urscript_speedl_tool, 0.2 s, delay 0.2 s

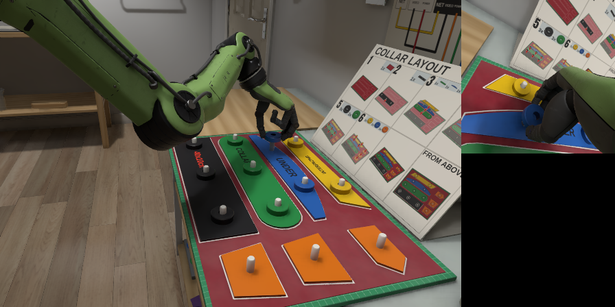R 119 335 775, 0 100 -1, 100 0 -5, 34, tips 15 21 124, 24 70 125, 6 71 125, -10 43 56. Base. Camera 397, 2 45 89, 100 -3 0

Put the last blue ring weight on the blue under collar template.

speedl(in_tool([0.002, 0.003, 0.045, 0.00, -0.01, -0.10]), a=5)
rq_move(204)
set_thumb([0.000, 0.000, 0.000])
set_index([0.000, 0.000, 0.000])
set_middle([0.000, 0.000, 0.000])
set_ring([0.000, 0.000, 0.000])
set_base([0.000, 0.000, 0.00])
